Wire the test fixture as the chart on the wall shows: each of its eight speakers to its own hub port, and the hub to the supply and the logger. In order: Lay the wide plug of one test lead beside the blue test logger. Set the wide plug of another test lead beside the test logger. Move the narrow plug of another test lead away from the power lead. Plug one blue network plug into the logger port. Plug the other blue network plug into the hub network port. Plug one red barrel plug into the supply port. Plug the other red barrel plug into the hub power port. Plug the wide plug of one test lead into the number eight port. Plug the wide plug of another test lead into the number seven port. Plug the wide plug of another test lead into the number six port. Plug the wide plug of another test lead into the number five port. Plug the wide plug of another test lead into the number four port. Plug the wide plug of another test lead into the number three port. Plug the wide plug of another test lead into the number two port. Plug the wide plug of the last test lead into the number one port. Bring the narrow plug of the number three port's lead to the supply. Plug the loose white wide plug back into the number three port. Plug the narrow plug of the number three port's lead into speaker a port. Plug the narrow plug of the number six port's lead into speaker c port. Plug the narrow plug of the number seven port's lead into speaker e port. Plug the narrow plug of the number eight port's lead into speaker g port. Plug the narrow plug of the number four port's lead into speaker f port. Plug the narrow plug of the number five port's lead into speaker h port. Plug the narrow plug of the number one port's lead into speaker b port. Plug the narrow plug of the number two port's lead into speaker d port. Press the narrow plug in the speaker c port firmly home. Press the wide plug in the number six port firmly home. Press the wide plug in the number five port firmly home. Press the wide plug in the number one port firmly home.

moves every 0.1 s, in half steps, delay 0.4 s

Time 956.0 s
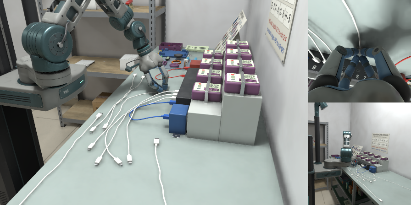C526 R510612522543590490560480578011t500483658i516500658m500512658r489500658e447502496

Rt500506498i492500497m500493495r508500495
hold
hold
hold
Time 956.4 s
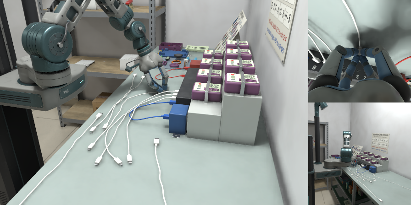C526 R510612522543590490560480578008t500483658i516500657m500511658r490500658e447502496

R500498500
R500494500
R500486500
R503476499
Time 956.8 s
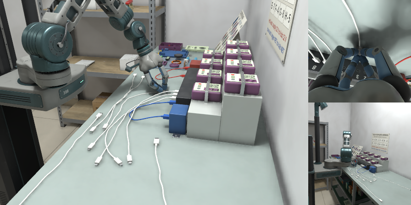C526 R510612522543590490560480578009t500483658i516500658m500511658r490500658e447502496

R504460497501502503500
R508446493502504505500
R515432488504510509500t500506497m500492496r508500496
R525426481506516514500
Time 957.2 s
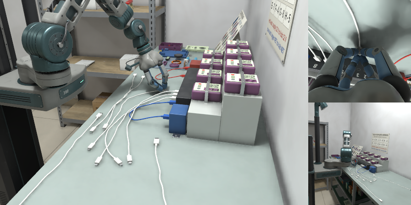C526 R510610522543590490559480578008t500483658i516500658m500511658r490500658e447501495

R532432476509520518500t500507497i491500496m500491496r509500496
R535446471510522521500t500507497i489500495m500490495r510500495
R540464466511524522500t500508496i488500494m500489494r512500494
R545478465514524521500t500508496i486500493m500488493r513500493
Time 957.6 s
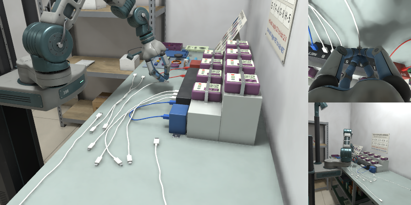C526 R513596520537593490566482573008t500484658i516500658m500511658r491500658e446495488

R547494466511522517500t500509495i485500492m500486492r514500492
R548508468509516513500t500507497i489500495m500490495r510500495
R540522478505508507500t500504498i492500496m500494497r507500496
R532528485504504502500
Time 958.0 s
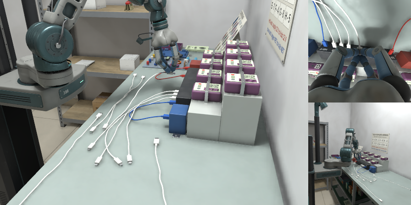C526 R520587513521598494580487559007t500484658i517500658m500510658r491500658e452494482

R520524492
R511520497
R504516500500500500500
R502512501e501514498
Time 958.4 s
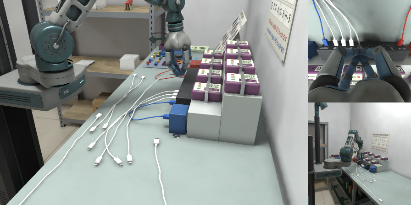C526 R528590508514599496585490552007t500484658i517500658m500511658r491500658e459498481

R500506500e499512497
R499504497e500500500
Re502498501
R502504501t500506498i491500496m500492496r508500496
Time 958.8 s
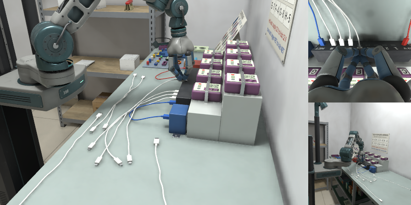C526 R530594508513599497585490552007t500484658i517500658m500511658r491500658e462500481

Rt500506497i489500495m500490495r510500495
Rt500507496i488500494m500489494r511500494
R500504500t500508496i487500494m500488494r512500494
Rt500497500i502500500
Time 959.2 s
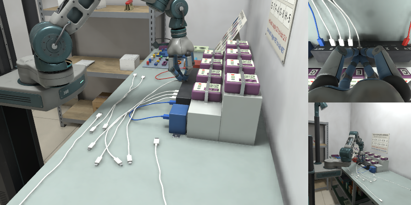C526 R530595508514599497585490552008t500484658i517500658m500511658r491500658e462501481

hold
Rt500497499r512500493
Rt500497499i502500500
Rt500497499
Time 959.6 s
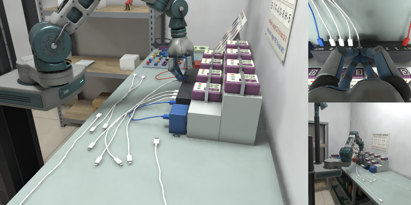C526 R530595508514599497585490552007t500484658i517500658m500510658r491500658e462501481

Rt500496500i502500500
Rt500495501i502500500
Rt500494502i502500500
Rt500495501i502500500
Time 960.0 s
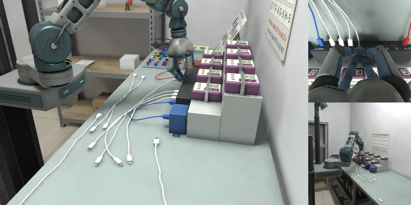C526 R530595508514599497585490552011t500480656i517500657m500510658r491500658e462501481

Ri502500500
Ri502500500
Ri503500500
Ri504500500
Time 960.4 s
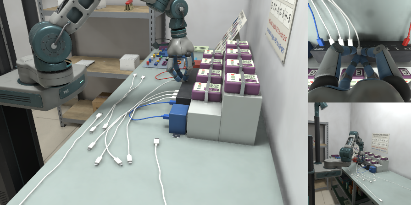C526 R530595508514599497585490552017t500474658i518500657m500510658r491500658e462501481

R500502500499500497500
R497502501499500493500i503500501
R497504501497500485500i504500501
R495504502494500477500
R493506501491500469500i503500500
R493506501491500464500i503500500
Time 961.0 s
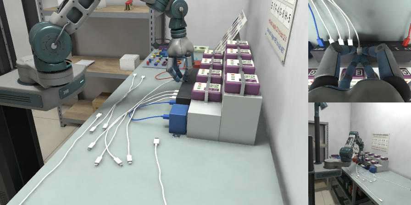C526 R530595508514599497585489552019t500472658i523500657m500510658r491500658e462501481

R493506501491500464500i502500500
R493506501490500466500
R495506502492500471500
R495504502495500479500
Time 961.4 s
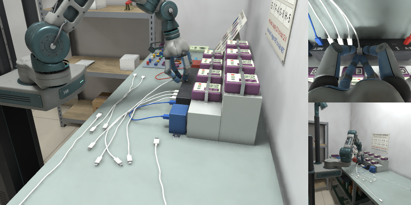C526 R530596508533594492581475553019t500472658i527500657m500510658r491500658e453498482

R497504501496500487500
hold
hold
hold
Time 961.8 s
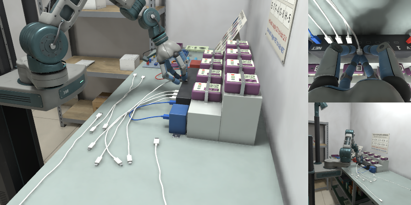C526 R529596508552584488575462554019t500472658i528500658m500510658r491500658e449498485

Rt500506500i495500500m500495500r503500500
Rm500496500
Rt500506500i495500500m500496499r503500499
Rt500501500i495500500
Ri497500500
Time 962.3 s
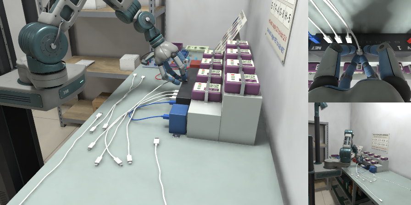C526 R529596508557581486572458555019t500472658i528500658m500510658r491500658e448498487

Rt500509496i488500495m500484491r515500492
Rt500518491i477500487m500472482r527500483
R497500501t500523487i469500480m500464473r535500474
R493498501t500520488m500465474
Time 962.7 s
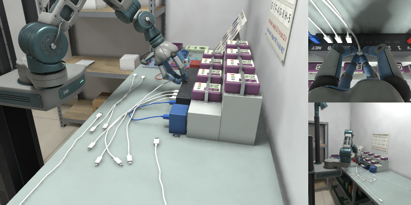C526 R529596508557581486572458555015t500477658i523500658m500511659r490500659e448498487

R487496503t500519489
R482492504t500514493i478500487m500472481r527500482
R479492505t500513494i480500489m500474483r525500484
R479494505
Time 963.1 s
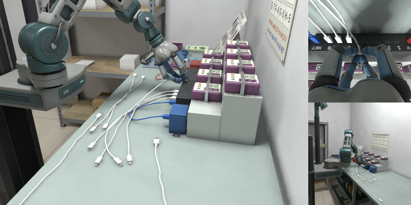C526 R528596508557581486572458555009t500481656i520500657m500509659r492500658e447498487

R484496505
R489498503
hold
hold
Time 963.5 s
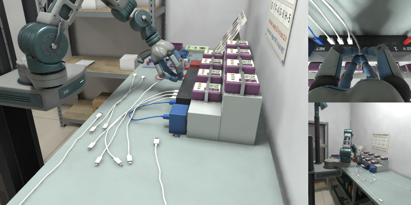C526 R524595509557581486572458555010t500480656i521500657m500509659r492500658e444496486

hold
Rt500512494i479500488m500505500r495500500
hold
Rt500512495m500513505r489500504
Rm500513505r487500505
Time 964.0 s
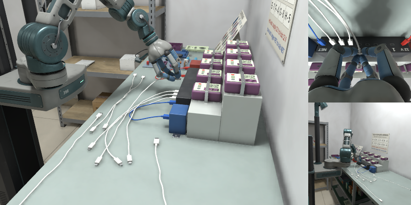C526 R523594510557581486572458555010t500480656i521500657m500509659r492500658e444496486

Rm500513504r487500504
Rt500513494i480500489m500514503r486500504
Rm500514503r486500503
Rm500514503r486500503
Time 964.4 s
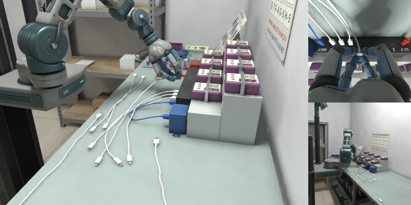C526 R523594510557581486572458555019t500480657i520500656m500518661r484500660e444496486

Rm500514502r486500502
Rm500514501r486500501
Rm500514501r486500501
hold
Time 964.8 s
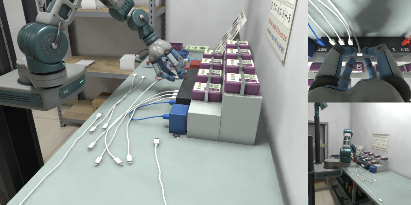C526 R523594510557581486572458555038t500480657i520500656m500537666r465500666e444496486

R497500501
R490500502
R480504503
R470514507500502496500
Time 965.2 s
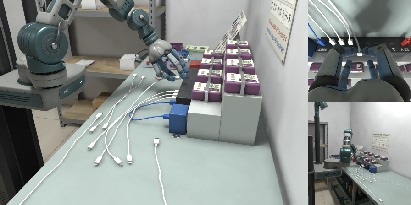C526 R523594510557581486572458555054t500480657i520500656m500553668r449500667e444496486

R463524510499504493500
R466538510497506489500
R471546508496506487500e491534545
R481540506496504487500
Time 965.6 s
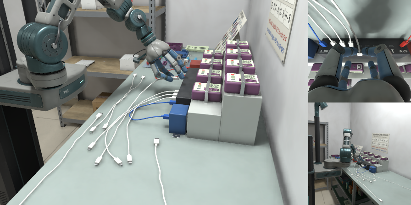C526 R519596511558580486572458555055t500480657i520500656m500554668r447500667e442496487

R487524503498504490500
R496512500
R498506499498500499500
hold
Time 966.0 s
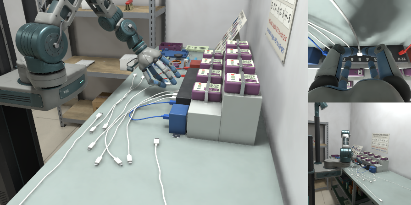C526 R513604512564574482570453553055t500480657i520500656m500554668r447500667e440501495

hold
R500498500m500505499r495500499
hold
Rm500505499r495500499
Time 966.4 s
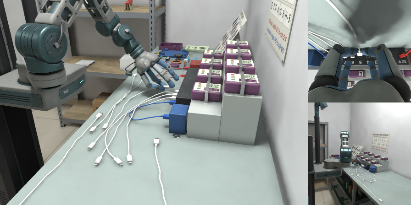C526 R512606512566573481570452553055t500480657i520500656m500554668r447500667e440503497

Rm500505498r495500498
Rm500505498r495500498
Rm500505498r494500498
Rm500505498r492500498
hold
